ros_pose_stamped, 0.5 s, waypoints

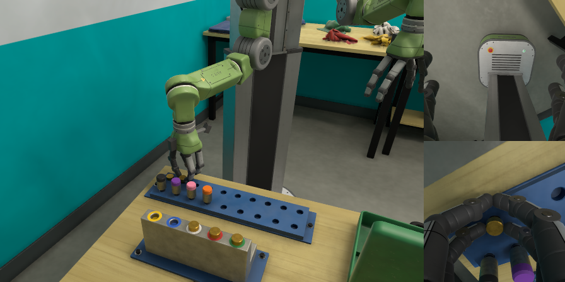R 190 -416 39, -1 1 -100, 94 34 0, 0, tips 18 -8 146, 18 5 146, -18 17 146, -18 -18 146. L 374 103 283, 0 0 -100, 0 -100 0, 126, tips 18 74 147, 18 -74 147, -18 -74 147, -18 74 147. Base. Camera 904 -634 595, -79 33 -51, 39 92 -1
right_pose: {position: {x: 0.1899, y: -0.4163, z: 0.0395}, orientation: {x: -0.574, y: -0.819, z: -0.003, w: 0.006}}
right_gripper: {position: 0.0000}
right_thumb: {thumb_x: 0.0184, thumb_y: -0.0076, thumb_z: 0.1462}
right_index: {index_x: 0.0184, index_y: 0.0049, index_z: 0.1463}
right_middle: {middle_x: -0.0184, middle_y: 0.0174, middle_z: 0.1461}
right_ring: {ring_x: -0.0184, ring_y: -0.0176, ring_z: 0.1461}
left_pose: {position: {x: 0.3742, y: 0.1027, z: 0.2833}, orientation: {x: -1.000, y: 0.000, z: 0.001, w: 0.000}}
left_gripper: {position: 0.1261}
left_thumb: {thumb_x: 0.0184, thumb_y: 0.0740, thumb_z: 0.1466}
left_index: {index_x: 0.0184, index_y: -0.0741, index_z: 0.1465}
left_middle: {middle_x: -0.0184, middle_y: -0.0741, middle_z: 0.1465}
left_ring: {ring_x: -0.0184, ring_y: 0.0741, ring_z: 0.1465}
base: {forward: 0.0000, left: 0.0000, turn_left: 0.000}

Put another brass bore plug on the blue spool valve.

right_pose: {position: {x: 0.2261, y: -0.4298, z: 0.1145}, orientation: {x: -0.574, y: -0.819, z: -0.003, w: 0.007}}
right_thumb: {thumb_x: 0.0184, thumb_y: -0.0045, thumb_z: 0.1452}
right_index: {index_x: 0.0184, index_y: 0.0000, index_z: 0.1439}
right_middle: {middle_x: -0.0184, middle_y: 0.0131, middle_z: 0.1449}
right_ring: {ring_x: -0.0184, ring_y: -0.0133, ring_z: 0.1450}
left_pose: {position: {x: 0.3742, y: 0.1029, z: 0.2832}, orientation: {x: -1.000, y: 0.000, z: 0.001, w: 0.000}}
base: {forward: 0.0001, left: 0.0000, turn_left: 0.000}
